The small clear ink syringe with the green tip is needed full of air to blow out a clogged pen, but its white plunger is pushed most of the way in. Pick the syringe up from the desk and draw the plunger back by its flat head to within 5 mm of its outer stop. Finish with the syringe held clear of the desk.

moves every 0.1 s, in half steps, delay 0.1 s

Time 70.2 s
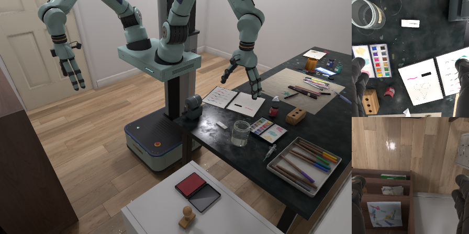C536 R374622496500600500565500424152t500408677i515590678m485590678e394527579 L571625477500600500435500576152t500592677i515409678m485409678e528499530

hold
Rt500504500i500497500m500497500 L507502486t500496500i500504500m500504500
Rt500507500i500493500m500493500 L517504464t500493500i500508500m500508500
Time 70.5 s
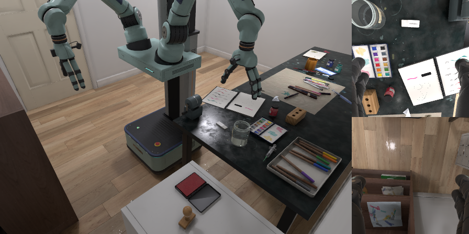C536 R374622496500600500564500424152t500408677i515590678m485590678e394527579 L571625477500600500435500576152t500592677i515409678m485409678e528499530

Rt500510500i500490500m500490500 L529508435t500490500i500510500m500510500
Rt500510500i500489500m500489500 L540510413t500489500i500510500m500510500
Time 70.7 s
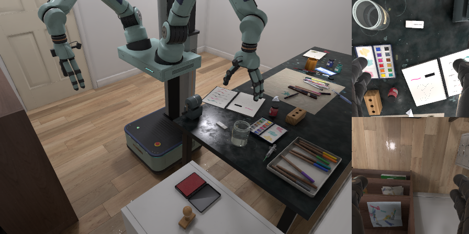C536 R374622496500600500565500424149t500414677i515585679m485585679e394527579 L573626472500600500435500576149t500587677i515416678m485416678e529501527

Rt500509500i500490500m500490500 L546512401t500490500i500510500m500510500
Rt500507500i500489500m500489500 L546514396t500492500i500511500m500511500
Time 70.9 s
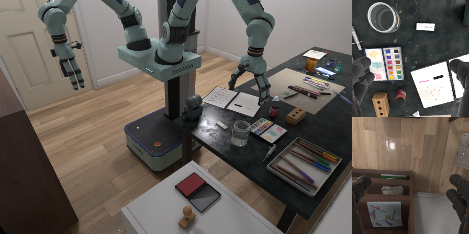C536 R374622496500600500565500424135t500420677i515578679m485578679e394527579 L578627462500600501435499576135t500580677i515422678m485422678e531505520

Rt500506499i500490499m500490499 L546514396498502499500t500494500i500511500m500511500
Rt500506499i500491499m500491499 L548516397t500495500i500511500m500511500
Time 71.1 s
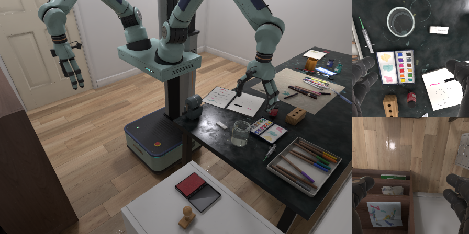C536 R374622496500600500565500424125t500424677i515572679m485572679e394527579 L583629451500600501436499576124t500575677i515428678m485428678e534512512

Rt500507500i500497500m500497500 L545516405t500494500i500511500m500511500
Rt500507500i500497500m500497500 L539516418t500493500i500511500m500511500
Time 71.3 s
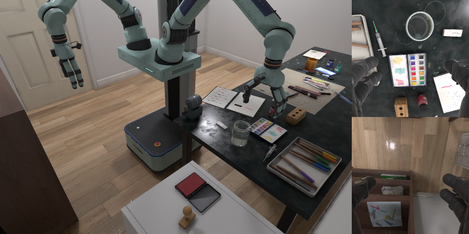C536 R374622496500600500565500424115t500428676i515566678m485566678e394527579 L588630440500600501436499577114t500572677i515435678m485435678e537519504

Rt500502501i500494500m500494500 L529512435t500492500i500511500m500511500
Rt500497500i500498500m500498500 L523508452t500492500i500511500m500511500
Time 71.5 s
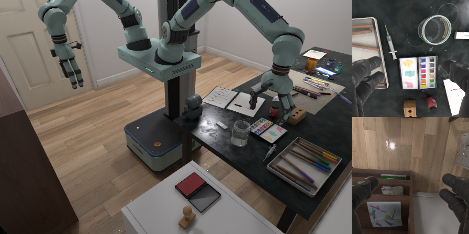C536 R374622496500600500565500424110t500432677i515565678m485565678e394527579 L591632432500600501436499577104t500567677i515441678m485441678e540527498

Rt500499500 L513504470t500491500i500505500m500505500
Rt500501499i500501500m500501500 L506502487t500491500i500504500m500504500
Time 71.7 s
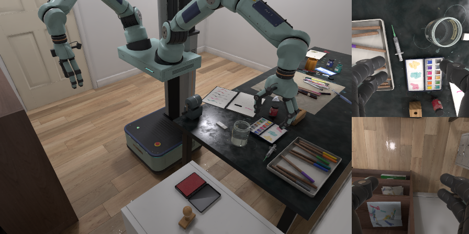C536 R374622496500600500565500424110t500430677i515563678m485563678e394527579 L593633428500600501436499577092t500563677i515448678m485448678e542533494

Rt500504500i500501500m500501500 Lt500491500
Lt500501500i500503500m500503500
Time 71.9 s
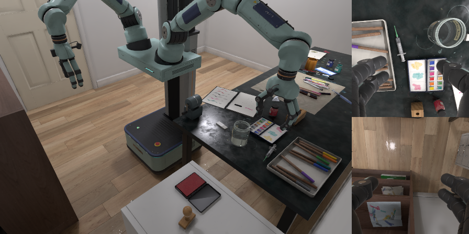C536 R374622496500600500565500424109t500432677i515563678m485563678e394527579 L594633427500600500436500577086t500557677i515449678m485449678e542535493

Rt500502500 Lt500493499i500509499m500509499
L500502500t500500499i500503500m500503500
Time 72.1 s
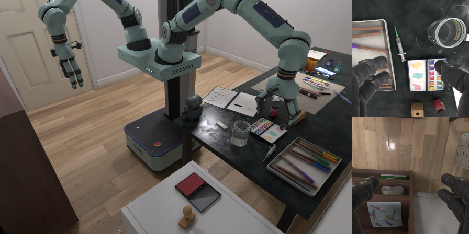C536 R374622496500600500565500424107t500434677i515564678m485564678e394527579 L594633427500600500436500577083t500556677i515450678m485450678e542534493

L501512491500498500500t500496500i500504500m500504500
L504524483500494500500t500496500i500505500m500505500
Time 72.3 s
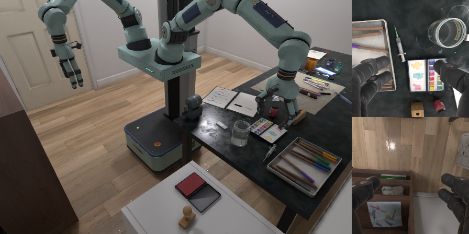C536 R374622496500600500565500424107t500434677i515564678m485564678e394527579 L594633427500600500436500577076t500553676i515454678m485454678e542534493

L505538475500492500500t500492500i500509500m500509500
L506548470500490500500t500489500i500511500m500511500
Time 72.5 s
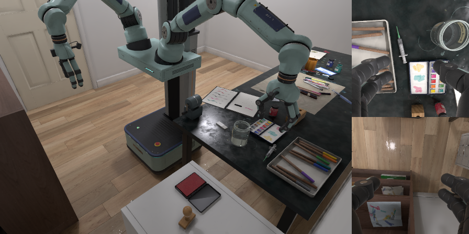C536 R374622496500600500565500424107t500434677i515564678m485564678e394527579 L594635425500600500435500576074t500552677i515455678m485455678e543537492

L506554473500490500500t500488500i500512500m500512500
L505558479498490499500t500488500i500512500m500512500
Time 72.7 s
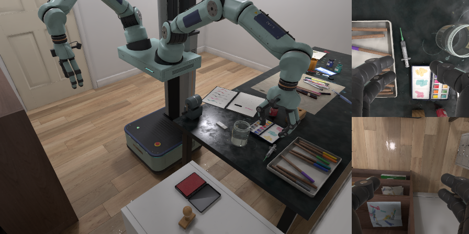C536 R374622496500600500565500424107t500434677i515564678m485564678e394527579 L595642421500600501431499573059t500544677i515463678m485463678e544542489

L505560486498490499500t500488500i500512500m500512500
L503558492498490499500t500488500i500505500m500505500
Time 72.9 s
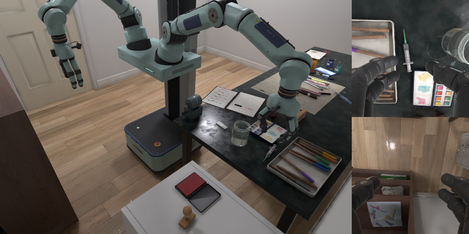C536 R374622496500600500565500424107t500434677i515564678m485564678e394527579 L595646419500600501429499571048t500539677i515469678m485469678e545548486

L502552497498492499500t500489500i500505500m500505500
L499544497t500494499i500505499m500505499
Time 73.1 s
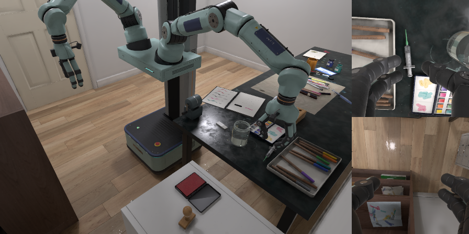C536 R374622496500600500565500424107t500434677i515564678m485564678e394527579 L595654418500600500426500568033t500530677i515474678m485474678e545552485

L500532500t500499500i500502500m500502500
L500522500t500498500i500501500m500501500
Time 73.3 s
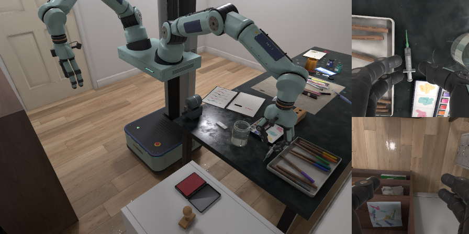C536 R374622496500600500565500424107t500434677i515564678m485564678e394527579 L595659418500600500426500567026t500526676i515477678m485477678e546554484

Lt500499500
Li500499500m500499500
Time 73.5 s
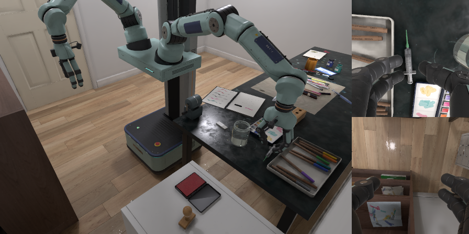C536 R374622496500600500565500424107t500434677i515564678m485564678e394527579 L595660418500600500426500567026t500526677i515477678m485477678e546556483

L500500500
hold
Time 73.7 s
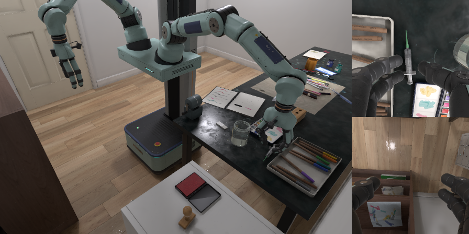C536 R374622496500600500565500424107t500434677i515564678m485564678e394527579 L595660418500600500426500567025t500525676i515477678m485477678e546556483

hold
L500502500
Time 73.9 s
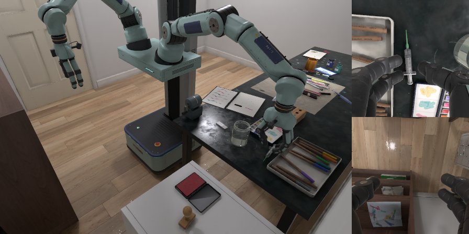C536 R374622496500600500565500424107t500434677i515564678m485564678e394527579 L595661418500600500426500567026t500525676i515477678m485477678e546556483

L499506502500498500500
L500510500
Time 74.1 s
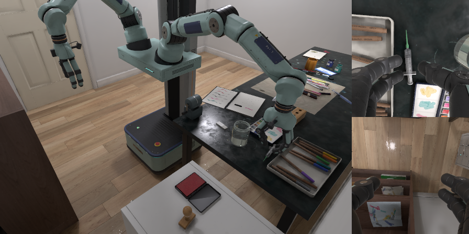C536 R374622496500600500565500424107t500434677i515564678m485564678e394527579 L595661418500600500426500567026t500525676i515476678m485476678e546556483

L498512499
L498512499
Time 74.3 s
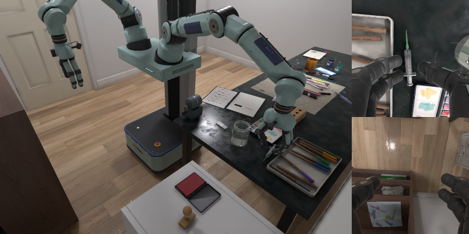C536 R374622496500600500565500424107t500434677i515564678m485564678e394527579 L595662418500600500425500566026t500525676i515476678m485476678e546557483

L497510501
L500510500
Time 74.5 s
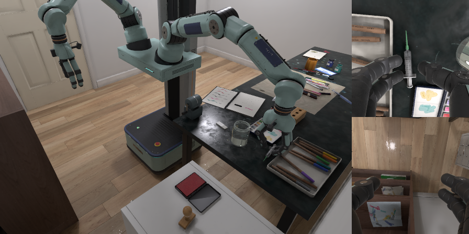C536 R374622496500600500565500424107t500434677i515564678m485564678e394527579 L595664418500600500425500566026t500525676i515476678m485476678e546557483

L500510500
L502512501
